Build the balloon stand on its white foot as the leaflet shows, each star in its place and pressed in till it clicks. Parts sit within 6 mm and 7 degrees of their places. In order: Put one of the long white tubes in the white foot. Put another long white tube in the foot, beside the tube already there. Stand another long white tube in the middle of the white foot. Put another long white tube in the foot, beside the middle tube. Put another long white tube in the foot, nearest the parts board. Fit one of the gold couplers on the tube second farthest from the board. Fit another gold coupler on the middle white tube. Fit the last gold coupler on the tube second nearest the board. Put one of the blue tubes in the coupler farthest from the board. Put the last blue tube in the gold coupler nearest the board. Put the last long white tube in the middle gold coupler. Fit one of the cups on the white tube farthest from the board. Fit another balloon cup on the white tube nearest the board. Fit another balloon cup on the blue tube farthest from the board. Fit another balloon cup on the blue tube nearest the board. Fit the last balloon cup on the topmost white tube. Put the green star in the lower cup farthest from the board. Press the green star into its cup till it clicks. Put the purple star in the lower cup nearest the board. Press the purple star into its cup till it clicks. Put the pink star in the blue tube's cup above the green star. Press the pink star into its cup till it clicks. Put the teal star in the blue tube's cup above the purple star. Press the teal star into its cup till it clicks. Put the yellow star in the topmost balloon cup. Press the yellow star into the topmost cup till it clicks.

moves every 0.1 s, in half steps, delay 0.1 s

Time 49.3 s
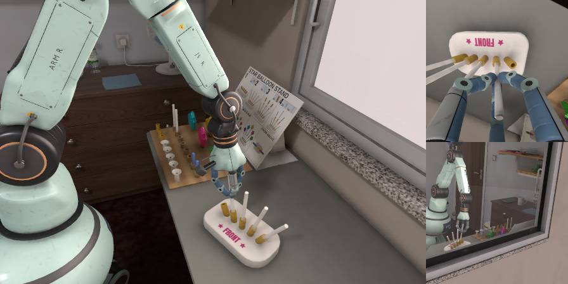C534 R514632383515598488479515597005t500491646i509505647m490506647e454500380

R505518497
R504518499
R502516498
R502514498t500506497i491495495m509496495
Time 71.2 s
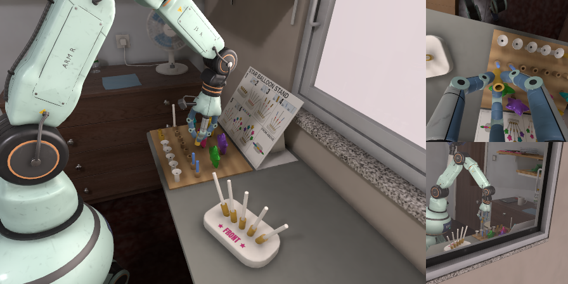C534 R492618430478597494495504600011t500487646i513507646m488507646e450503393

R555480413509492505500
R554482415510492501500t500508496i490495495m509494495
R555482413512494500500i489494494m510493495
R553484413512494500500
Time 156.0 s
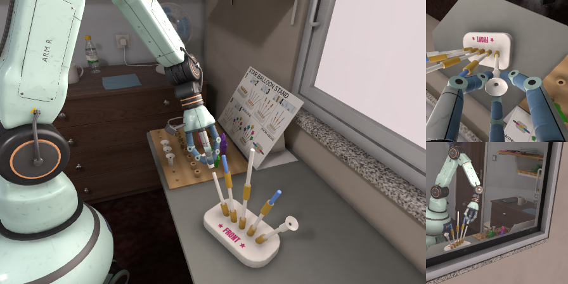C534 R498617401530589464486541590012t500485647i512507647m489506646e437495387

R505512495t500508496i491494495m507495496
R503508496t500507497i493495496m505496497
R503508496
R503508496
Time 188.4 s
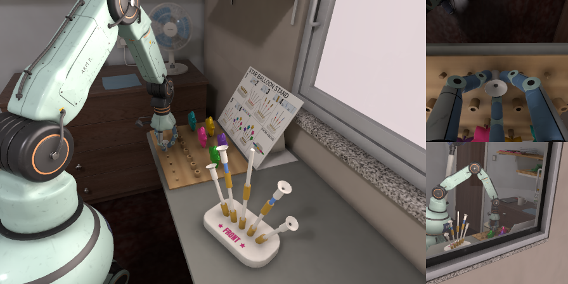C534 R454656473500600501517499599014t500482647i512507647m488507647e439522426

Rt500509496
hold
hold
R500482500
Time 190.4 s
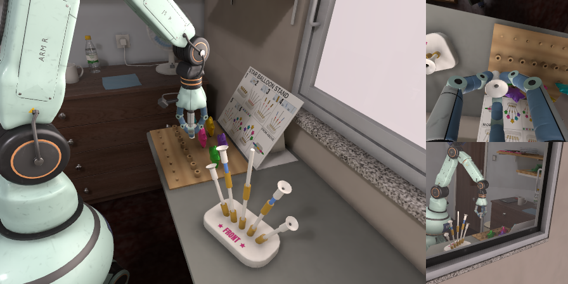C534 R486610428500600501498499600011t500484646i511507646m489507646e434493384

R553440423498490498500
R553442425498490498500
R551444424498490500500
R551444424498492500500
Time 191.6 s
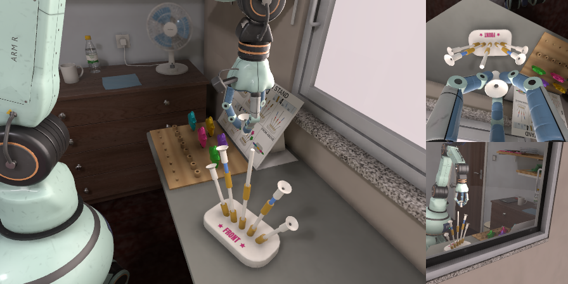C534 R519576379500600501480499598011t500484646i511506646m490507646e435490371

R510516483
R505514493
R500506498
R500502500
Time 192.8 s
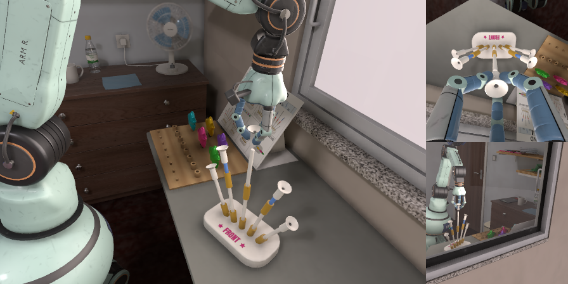C534 R522580374496600502479497598011t500484646i511506646m490507646e442492370

R500514500
R500510500
R500508500
R500508500
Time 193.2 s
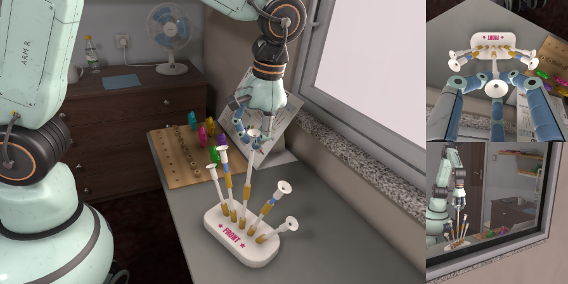C534 R522583374495600502479497598011t500484646i511506646m490507646e443493370

R500510500t500509496i491494495m508494496
R500510500
hold
hold
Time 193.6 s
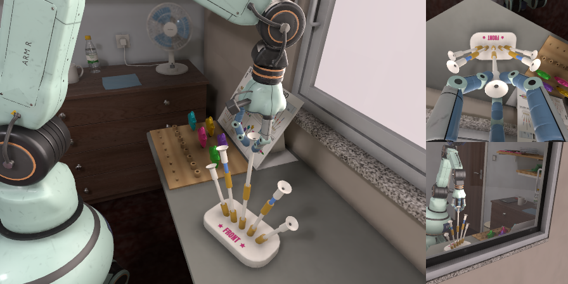C534 R522585374495600502479497598011t500484646i511507646m489507646e444493370

hold
R500508500
R500516500
R500518500
R500514500t500507497i494496497m507495496
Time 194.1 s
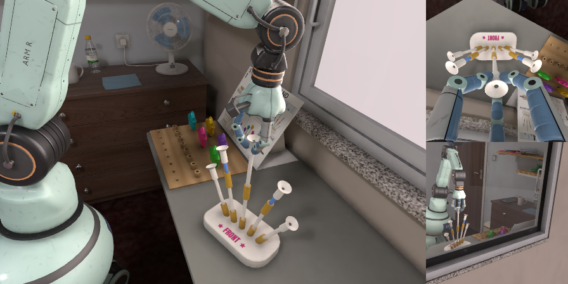C534 R522587374495600502479497598011t500484646i511507646m489507646e444493370

R500508500t500502499i498498499m502498499
Rt500499500i501500500m499501500
Rt500497500i503501500m497502500
Rt500495500i504502500m496503500
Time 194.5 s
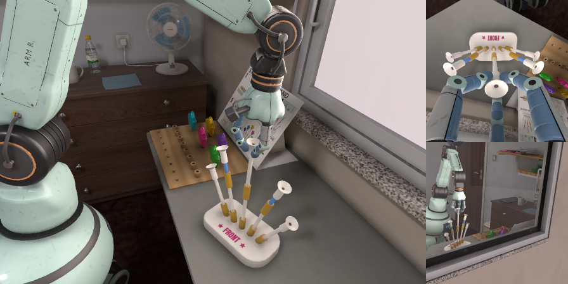C534 R522588374495600502479497598013t500483646i512507646m488507646e445494370

Rt500486500i513508500m487507500
Rt500490500i511507500
hold
hold
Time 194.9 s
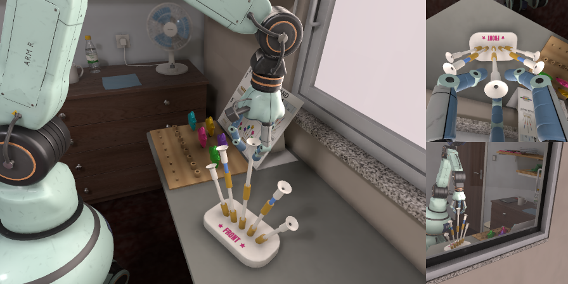C534 R522589374495600502479497598036t500472646i521513646m479513646e445494370

hold
hold
hold
R502480500
R502458500t500493500i506503500m494503500
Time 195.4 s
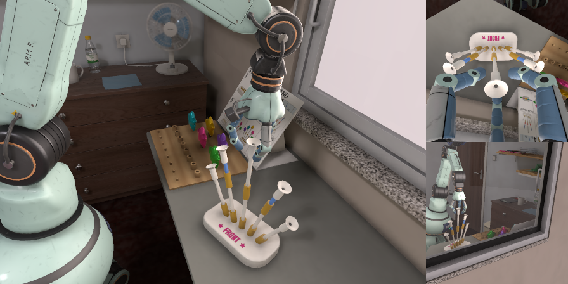C534 R522588374495600502479497598042t500471646i525515646m475515646e444494370

R502442500t500491500i508504500m493504500
R501438506500502500500
R497448520500504500500
R491466537500504500500
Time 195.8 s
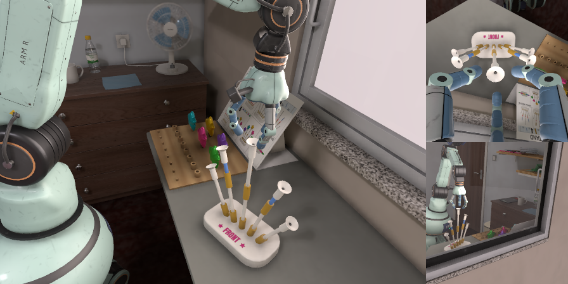C534 R523576375496600502480497598057t500463646i532518646m468518646e441492370

R486490559500506500500
R479512574498508500500
R476532583498510500500
R473544589500510500500
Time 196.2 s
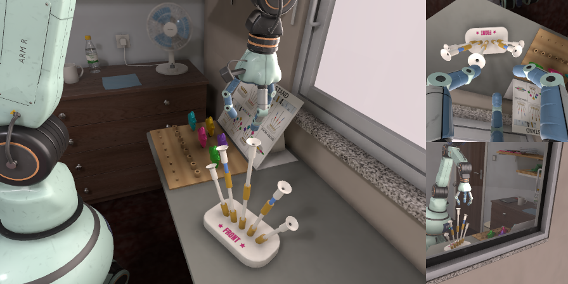C534 R520574386496600502484498599059t500462646i532519646m468519646e439492372

R473552589500512500500
R474558587500514498500
R476560585500514498500
R476560583500514498500
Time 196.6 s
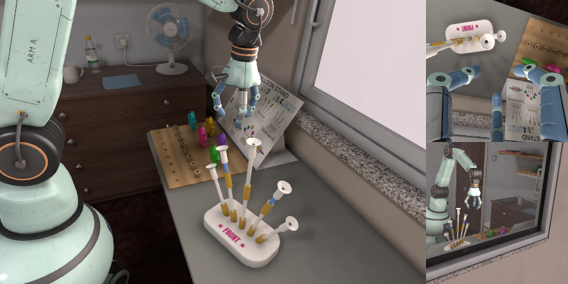C534 R514585406497600501493499600059t500462646i532519646m468519646e439493377

R476564581500514498500
R477566580502514498500
R477568578502512498500
R477570576500512498500
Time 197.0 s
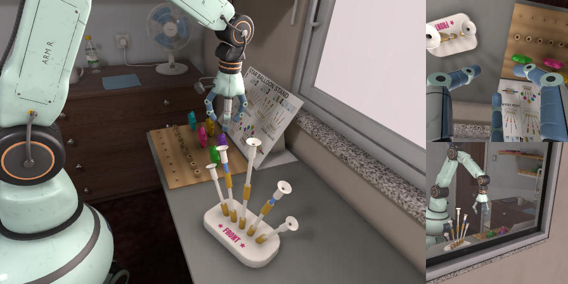C534 R508601426498600501505499600059t500462646i532519646m468519646e445498387

R478574572500512498500
R480578568500512498500
R484574556500508498500
R485572546502506498500
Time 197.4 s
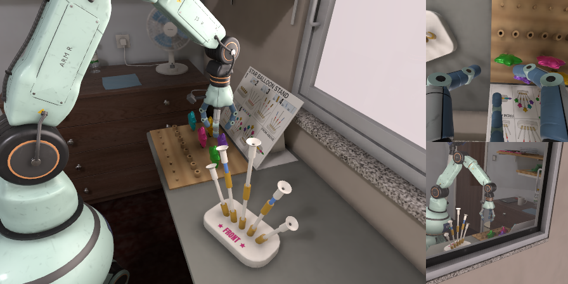C534 R504615439499600500513500599059t500462646i532519646m468519646e449503395

R492560529502506500500
R496544514
R499524506
hold
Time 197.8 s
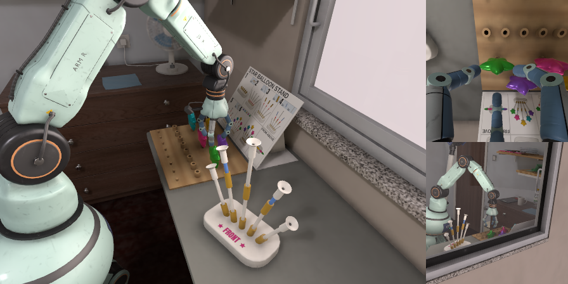C534 R502629447499600500516500599059t500462646i532519646m468519646e454510402

hold
hold
R500518498500500498500
R500540498501502496500
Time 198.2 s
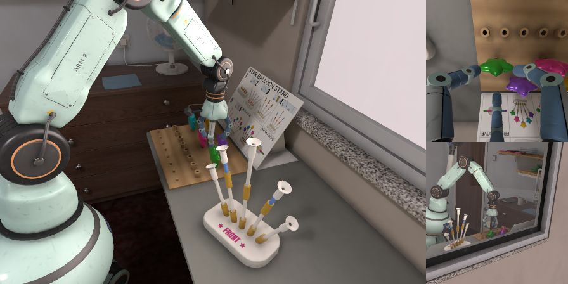C534 R502630447500600501516499599059t500462646i532519646m468519646e454510402

R500556498
R500562500
R500558500
R500542500
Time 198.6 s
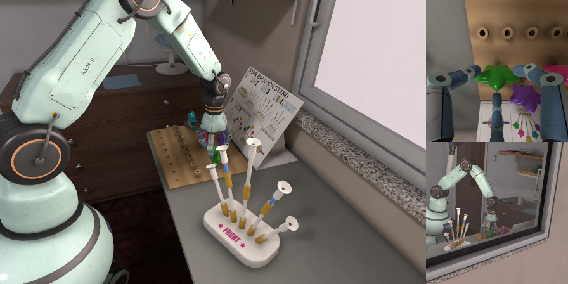C534 R502642447501600500517499598059t500462646i532519646m468519646e457515406

R500522500
hold
hold
Rt500504500i496498500m504498500
hold
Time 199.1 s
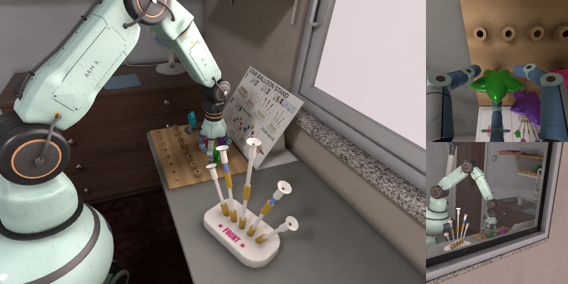C534 R502646447501600501517499598059t500462646i532519646m468519646e459518408

Rt500504500m504498500
Rt500504500i497498500m504498500
Rt500504500i497498500m504498500
Rt500504500i497498500m504498500
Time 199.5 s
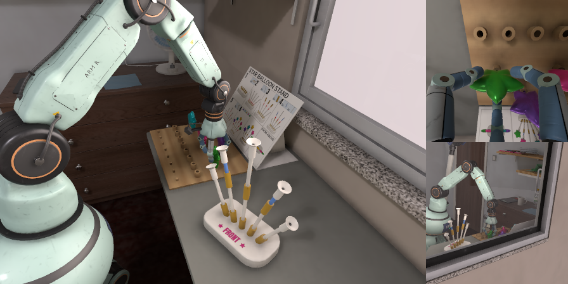C534 R502646447501600501517499598046t500469646i527516646m474516646e459518408

Rt500504500i497498500m504498500
Rt500504500i497498500m504498500
Rt500504500i497498500m504498500
Rt500504500i497498500m499500500
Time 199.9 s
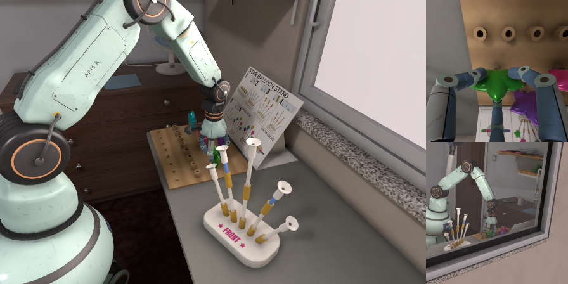C534 R502646447501600501517499598039t500473646i525514646m477514647e459518408

Rt500501500i499500500m502498499
Rt500504498i494497498m508495497
Rt500508496i489494495m514491494
Rt500509496i487493494m515491493
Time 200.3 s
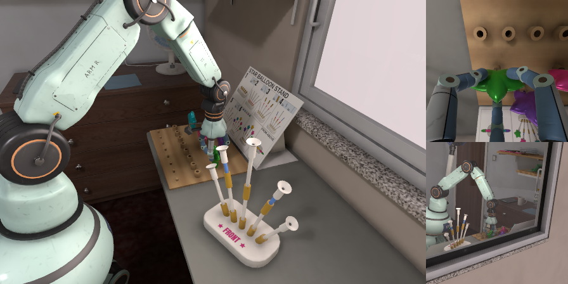C534 R502646447501600501517499598036t500475646i523512646m477514646e459518408

Ri489496496
Ri491500498
Rm514491494
Ri492502498
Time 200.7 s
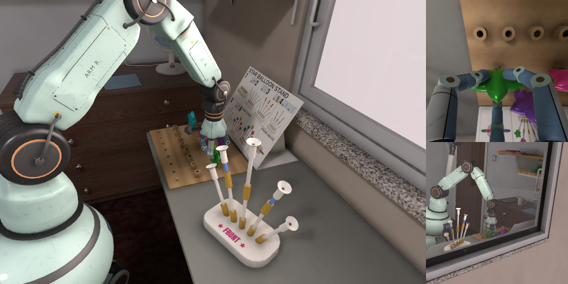C534 R502646447501600501517499598031t500477645i520508644m478514646e459518408

Rm514490494
R500496500t500506498i491502497
R500482500
R500464500
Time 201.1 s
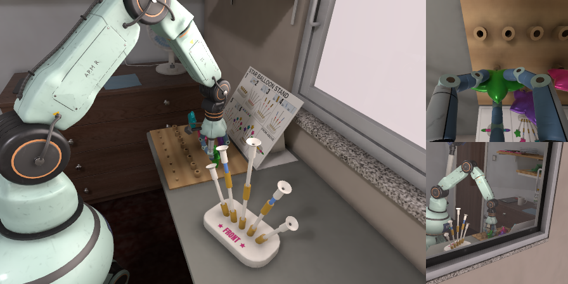C534 R502646447501600501517499598031t500477645i519510644m477514647e459518408

R502448498502498500500
R507436495
R520424487504496503500i492502498m514490493
R536414477505494505500
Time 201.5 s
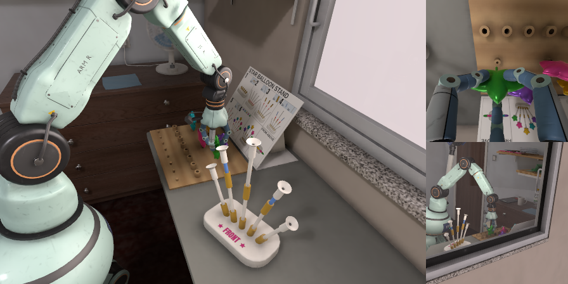C534 R503633446501600502516498599031t500477645i519510644m477513647e456512404

R549420465507494505500
R559428454507494505500
R566438445507492507500
R570446437507492507500
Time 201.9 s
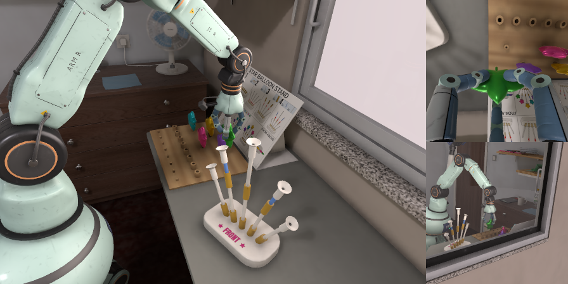C534 R514616438497600508511493599031t500478645i518510644m477513647e455506395

R568456431509492507500i493503498m515490492
R565462424509490507500
R564466418509490505500
R562470416511490506500
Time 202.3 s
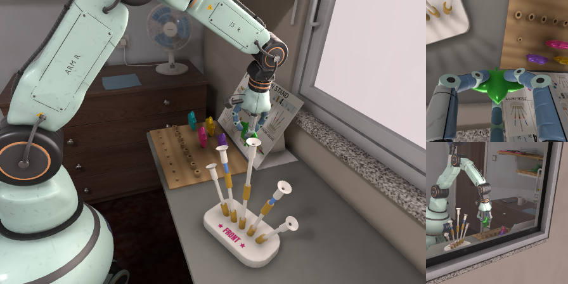C534 R530605420490598515504485599031t500478645i518511644m476513646e462507385

R557474413511490508500
R555478409509490507500t499504499m516490493
R550482406509490505500
R544484405511490508500
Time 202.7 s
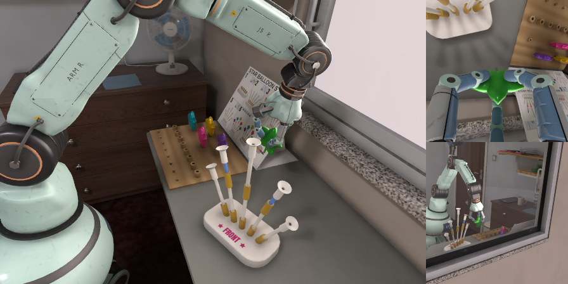C534 R542600400484596522497478597031t500477645i518511644m476513646e471511376

R542486401511490508500t499505498i494503499
R539490398509492507500
R530494399509492505500
R525496396509490505500
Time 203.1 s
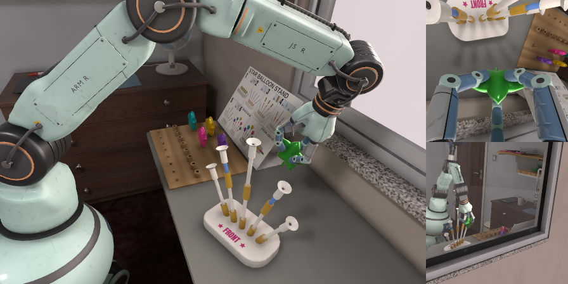C534 R550598381478594527493471595031t500478645i519511645m477514646e478517367

R521500394507492505500
R515502395507492505500
R507508396507492505500
R500514401505494505500
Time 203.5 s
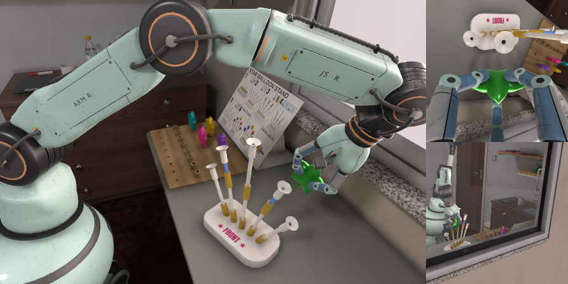C534 R553598358472591532488464592031t500478645i519511645m477514646e486526355

R493520418503496505500
R489526438504496503500
R486530468
R487530490
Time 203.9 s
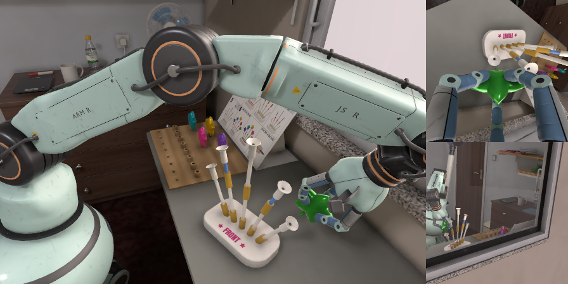C534 R552603342469589534486460591031t500478645i519511645m477514646e489532345

R492518499500500502500
hold
R500500500500500500500
hold
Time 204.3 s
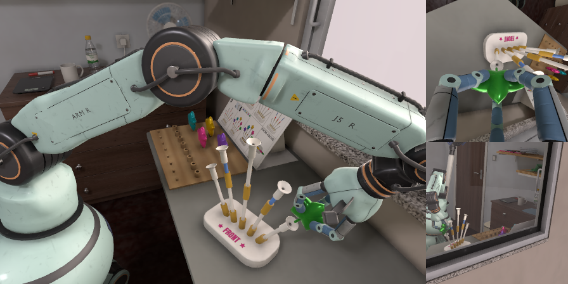C534 R550606341468588534486460591031t500478645i519511645m477514646e489532344

Rt499504498m517490492
R498504500502498500500
R496510499
R496512501504498503500
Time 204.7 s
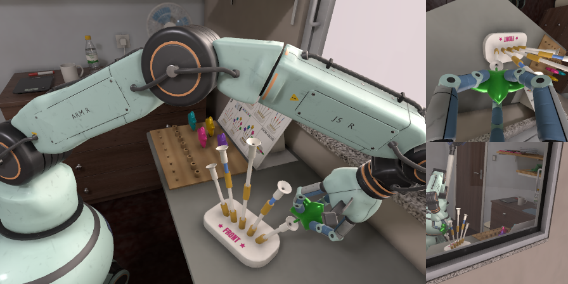C534 R550606342468588534485459590031t500478645i519511645m477514646e489532344

R497510504
R498508502
R496506501
R495508503
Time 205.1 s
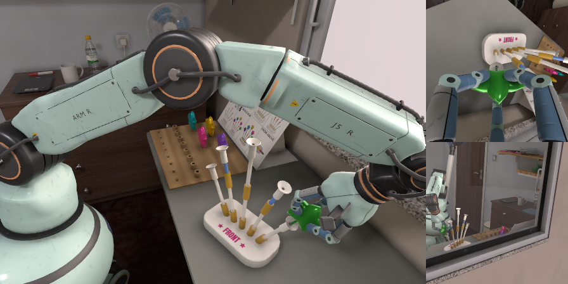C534 R549608342467587535485458589031t500478645i519511645m477514646e489533344

R497508504
R497508504
R497508504
hold
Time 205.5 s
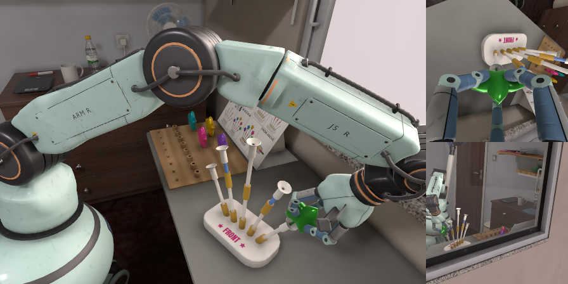C534 R548610343467587535485458589031t500478645i519511645m477514646e489533344

R500502500
hold
hold
hold
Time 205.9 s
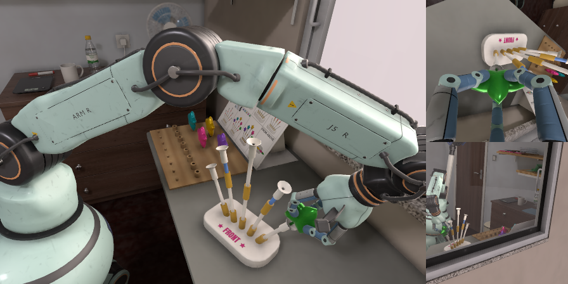C534 R548611343467587535485458589031t500478645i519511645m477514646e489533344

R498502502
R498506502t499503499i495501498m513492494
Rt500501500i498501500m504497499
Rt500499500i501501500m499501500
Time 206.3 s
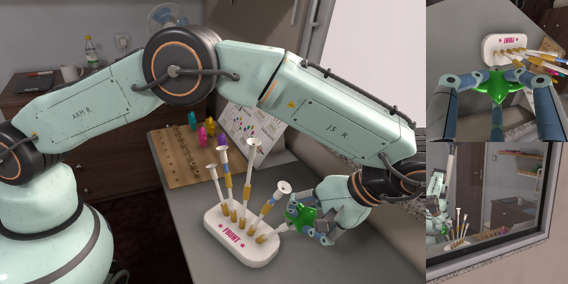C534 R548611343467587535485458589032t500478645i519511645m477514646e489532344

Rt500497500i503502500m497502500
Rt500495500i505503500m496502500
Rt500483501i516510501m488506500
Ri514508502m490505500
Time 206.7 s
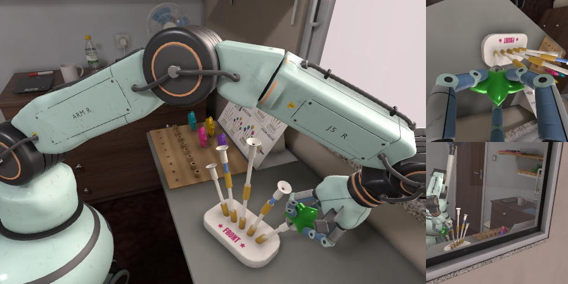C534 R548611343467587535485458589041t500473645i523513645m473516647e489533344

Rt500489501m494503500
hold
hold
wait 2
R497512506495498503500t500488500i511506500m490506500
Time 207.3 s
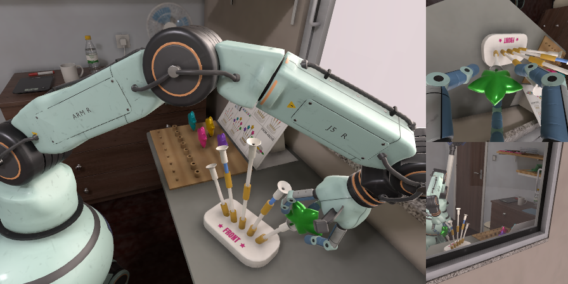C534 R548611343467587535485458589065t500459646i535520647m465520647e489533344

R494526511493496507500t500487500i512507500m489507500
R490538517493496507500
R486542516495496505500t500496500
R486538514m498501500
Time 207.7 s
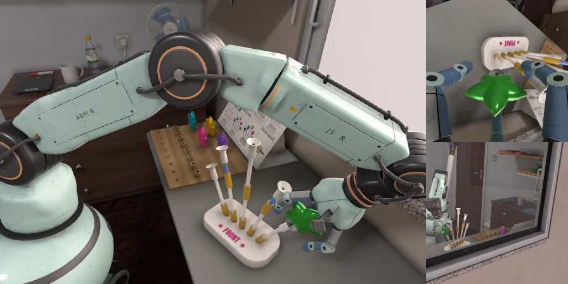C534 R547616345463587531484461591088t500448646i545526647m455526647e490534347

R488528510m499500500
R493518507
R495510503
R497506504
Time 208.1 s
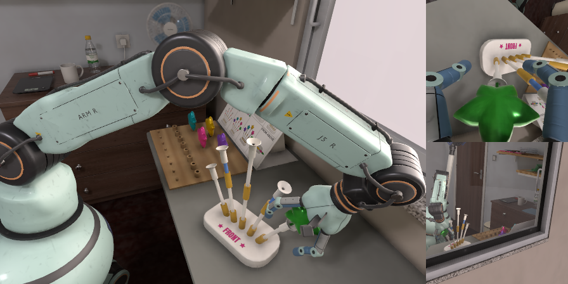C534 R544623348461587530484461591091t500446646i547527647m454527647e491535348

R497506504
R497510504
R495514505
R493518507
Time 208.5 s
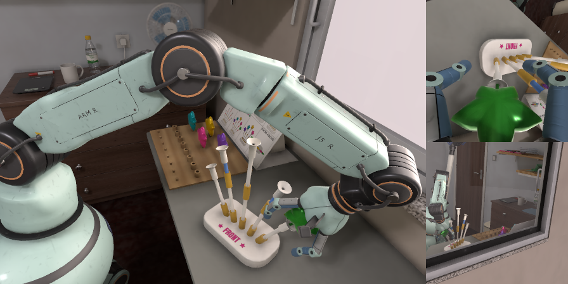C534 R544624348462587530484462591091t500446646i547527647m454527647e491534348

R491520509
hold
hold
hold
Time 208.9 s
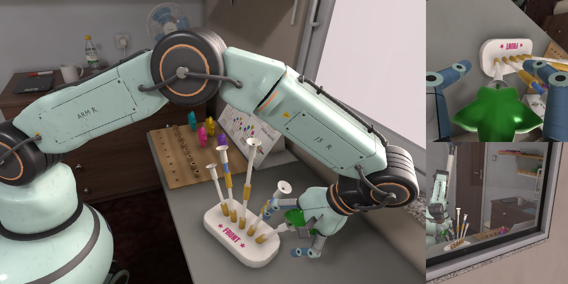C534 R543624348462588530484462591091t500446646i547527647m454527647e490534349

R500500502
R507482493500500502500
R516460484500502500500
R522440475503502496500
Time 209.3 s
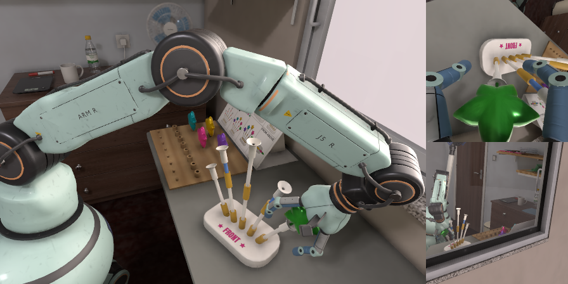C534 R545622347462587530484462591091t500446646i547527647m454527647e490534348

R524434473507504495500
R524436473507506493500
R524438473505504495500
R524436475505502497500t500506500i495497500m505497500
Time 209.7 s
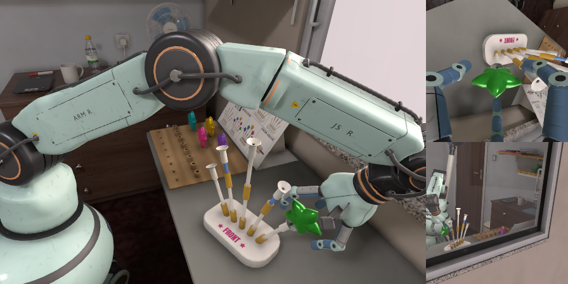C534 R550607341467588535485459590092t500446646i547527647m454527647e489534344

R518446484502502498500t500512500i489494500m510494500
R515452496t500512500m510494500
R507458521498502500500t500510500i490494500m510494500
R497464548496504499500t500503499i495497499m505497499
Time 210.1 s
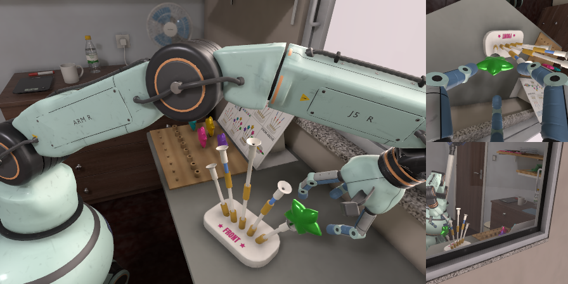C534 R554596339468588536486458590070t500458647i537522647m463522647e490536341

R487470575494504497500t500503500i497498500m504498500
R481478592495504495500t500503499i496498499m504498499
R476488602493506495500t500508499i491495498m509495498
R472496601493508495500t500502500i497498500m503498500
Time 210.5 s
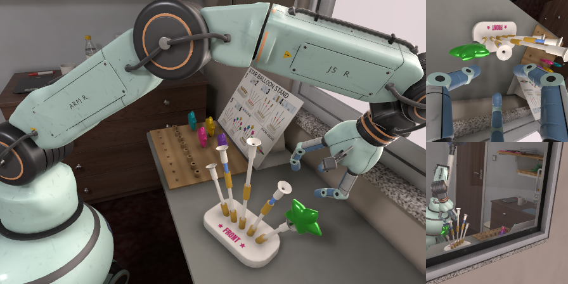C534 R551590356472590533488462592058t500463646i532518646m468518646e485525350

R469502603491508495500t500498501i502501501m497501501
R468506600491508495500
R467510602491508495500
R468514598491508495500m499501500
